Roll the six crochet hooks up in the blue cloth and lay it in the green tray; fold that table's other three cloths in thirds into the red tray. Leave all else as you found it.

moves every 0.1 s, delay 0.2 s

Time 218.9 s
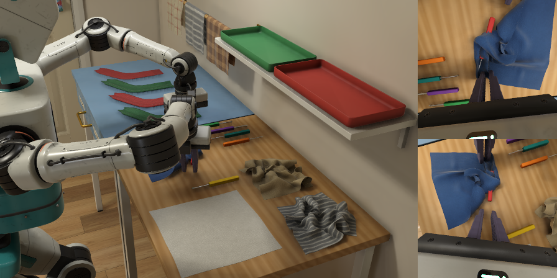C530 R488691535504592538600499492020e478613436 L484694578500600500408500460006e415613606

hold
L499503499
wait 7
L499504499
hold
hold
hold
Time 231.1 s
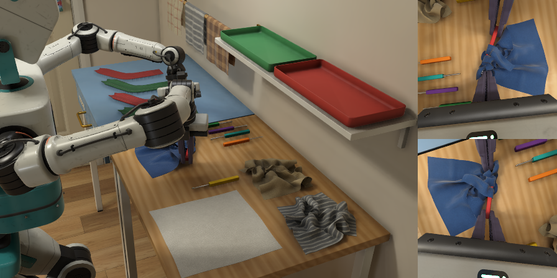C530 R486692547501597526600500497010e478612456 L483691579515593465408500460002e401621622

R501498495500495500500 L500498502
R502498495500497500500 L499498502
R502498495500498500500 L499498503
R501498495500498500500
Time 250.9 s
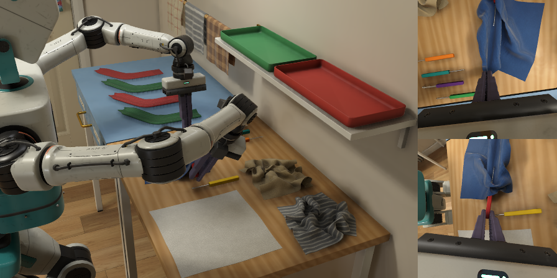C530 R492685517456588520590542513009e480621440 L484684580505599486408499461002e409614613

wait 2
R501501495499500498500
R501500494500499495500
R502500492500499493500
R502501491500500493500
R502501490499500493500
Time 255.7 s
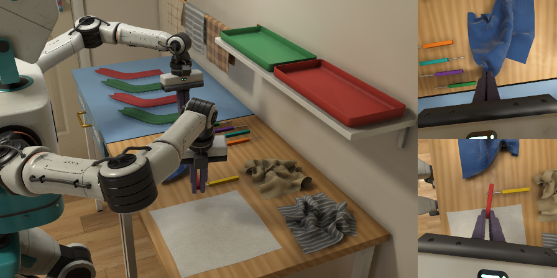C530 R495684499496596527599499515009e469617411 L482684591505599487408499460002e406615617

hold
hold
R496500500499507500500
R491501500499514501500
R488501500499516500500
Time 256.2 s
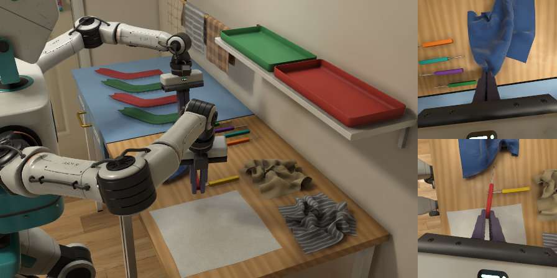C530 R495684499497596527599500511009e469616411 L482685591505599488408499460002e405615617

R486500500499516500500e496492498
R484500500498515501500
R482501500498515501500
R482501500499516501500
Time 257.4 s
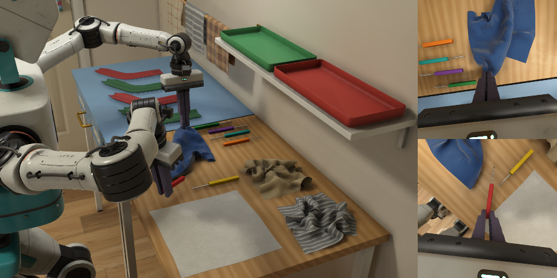C530 R472687499512598518583500444009e468610413 L482685591505599488408499460002e405615617

R488509500499513501500e503492512
R492507500499507500500e503496508
R497507500500502500500e502501504
R499506500e501502501
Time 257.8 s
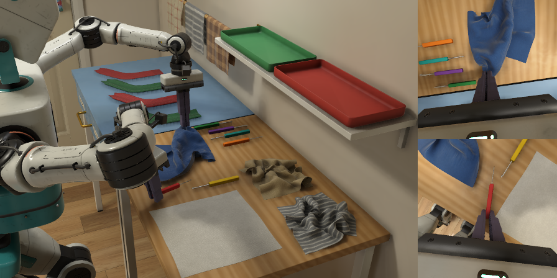C530 R467691499514598514572500430009e469607417 L482685591505599488408499460002e405615617

R499504500e501503501
R499503500
R500503500500500500512
hold
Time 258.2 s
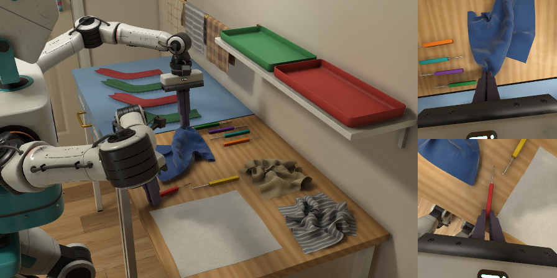C530 R467693499514598514572500430009e470608417 L482685591505599488408499460002e405615617

R500502500 L500500500
hold
R500499500
R501495501499498500500
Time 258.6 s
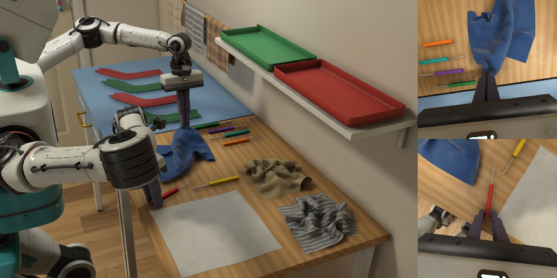C530 R467694499514598514572500430021e470608418 L482685591505599488408499460002e405615617

R502490502499495500503
R503486503499494501500
R503484503499494501500
R503485504499494501500
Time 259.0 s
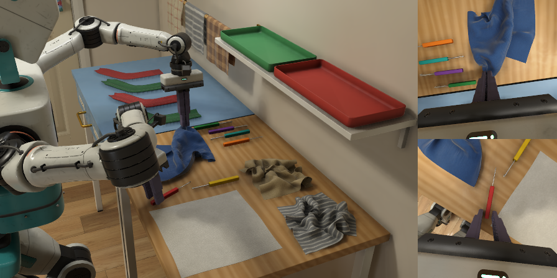C530 R467690500512598514576500435024e470607418 L482685591505599488408499460002e405615617

R503488503499495501500
R502494501
R500498500500499500500
R500500500
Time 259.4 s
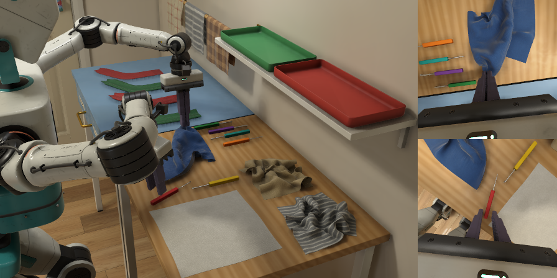C530 R469685501510599513580500440024e469606418 L482685591505599488408499460002e405615617

hold
R501500501500499500500
R505498507500493500500
R510496513500487500503
R515495519500484500500
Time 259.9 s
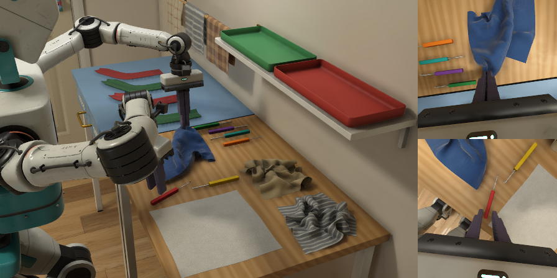C530 R469684501510599514582500442024e470606419 L482685591505599488408499460002e405615617

R518493523500484500500
R520492525500484500500e507496523
R522491527500484500500
R523491528500484500500
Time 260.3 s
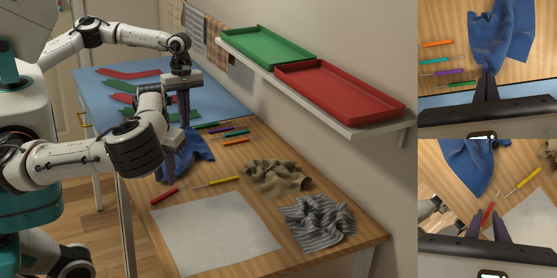C530 R476682510506599515593500463027e473606427 L482685591505599488408500460002e405615617

R522493528500484500500
R521494527500484499500
R519495525500485499500
R517499524500487500500
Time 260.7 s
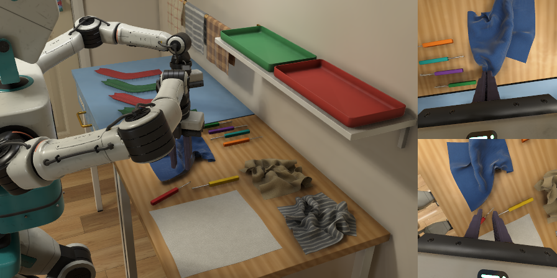C530 R486678523501599515599501487027e476607440 L482685591505599488408500460002e405615617

R516503522500488499500
R516506521500489499500
R515506522500489499500
R515506522500489499500
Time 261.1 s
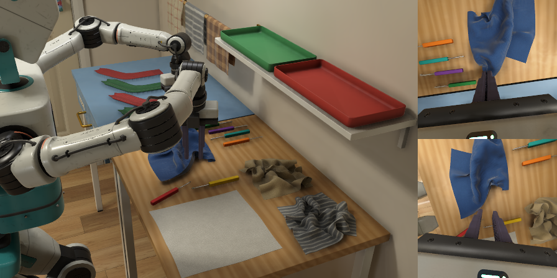C530 R493678533499599515600500508027e478610451 L482685591505599488408500460002e405615617

R514507521500489499500
R513507519500489500500
R512507517500489500500
R510506515500489499500
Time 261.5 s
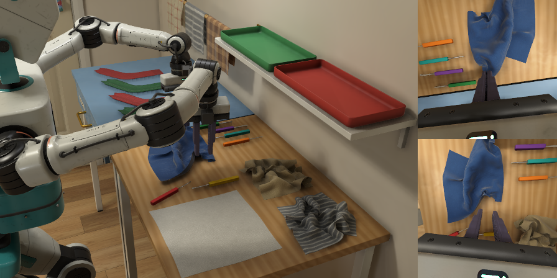C530 R499681543496599513597501525027e478614464 L482685591505599488408500460002e405615617

R508504511500490499500
R504502506500494499500
hold
hold
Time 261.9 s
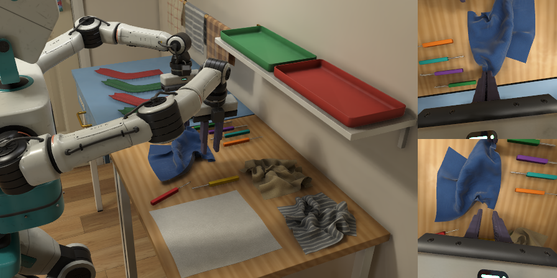C530 R503683549494599512592501540027e477617472 L482685591505599488408499460002e405615617

R501500500
hold
hold
R499502503499502499500 L500500500497500498500
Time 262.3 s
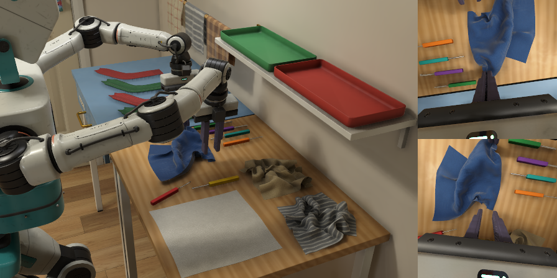C530 R503683549494599512592500540027e477617472 L482685591505599488408499460002e405615617

R499505505497504499500 L500500500493500496500
R498507507496504499500 L499501501491500496500
R498509508496504498500 L500501500491499497500
R498510507496505498500 L500500500491499497500
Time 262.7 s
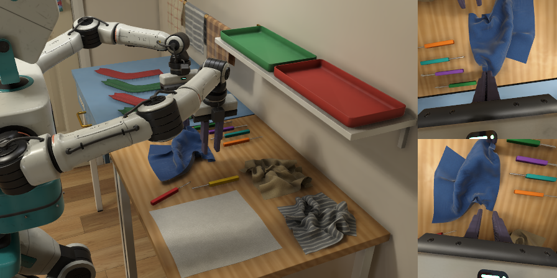C530 R503685550496599510593500537027e476618476 L481685591509598481408500460002e402617621

R498510506496505499500 L500500500491500496500e490505509
R499509504497503499500 L500500500492500496500
R499508502498501499500 L500500500492500496500
R500507502
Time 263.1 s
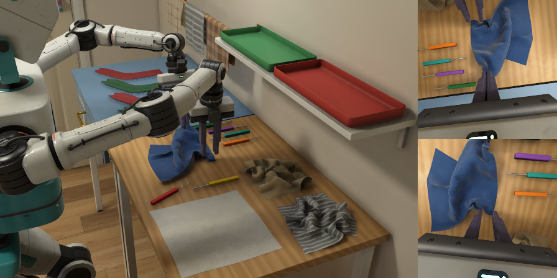C530 R502689553498600504595500530027e474619482 L482685591514594468408500460002e397620625

R500507502499500499500
R500507500498499499500
R499506500
R500503501499500500497
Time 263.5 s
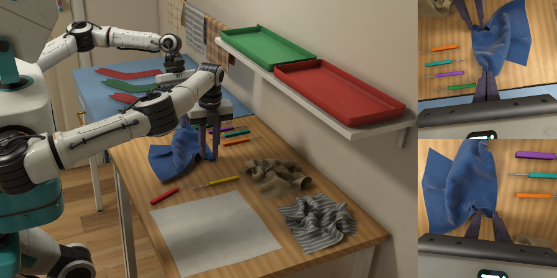C530 R502692554500600502595500530027e473621484 L481685591517591463408500460002e396621626

R500501500500500500496
R500500500500500500509
hold
hold
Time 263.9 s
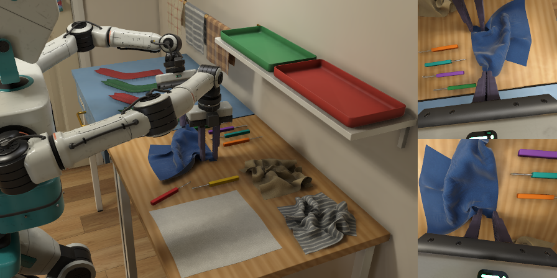C530 R502694554500600500595500531027e473621485 L481685591517591463408500460002e396621626

hold
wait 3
R500502500
R500504500
R500505500
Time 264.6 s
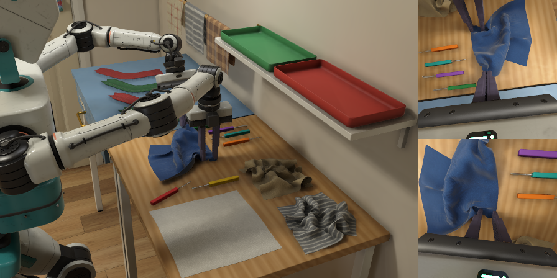C530 R502694554500600500595500531026e473621485 L481685591517591463408500460002e396621626

R500506500
L500501500
R500505500500500500496
hold
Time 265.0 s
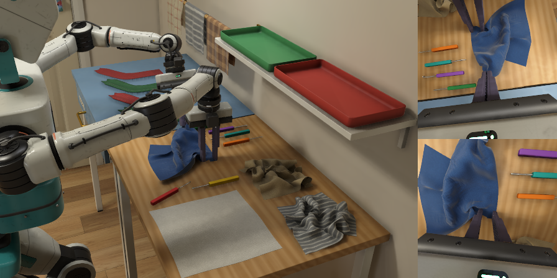C530 R502694554501600500595499531026e473622485 L481685591517591463408501460002e396621626

hold
R500505500500500501500
hold
hold
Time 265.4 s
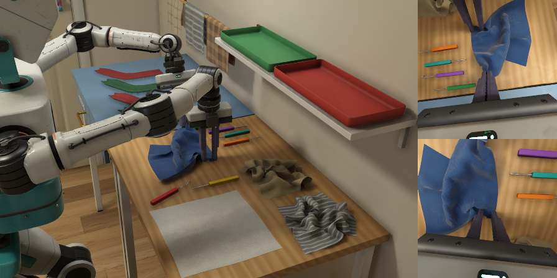C530 R502694554501600501595499530022e473621485 L481685591517591463408501460002e396621626

R499505500500500501497
hold
R499505499499500501497
hold
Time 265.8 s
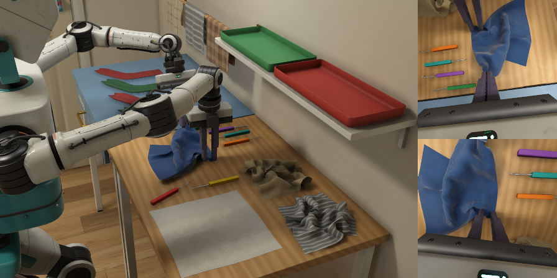C530 R502694554501600501595499530019e473622484 L481685591517591463408500460002e396621626

R499505499500500500497
hold
R498506499499500501497
hold
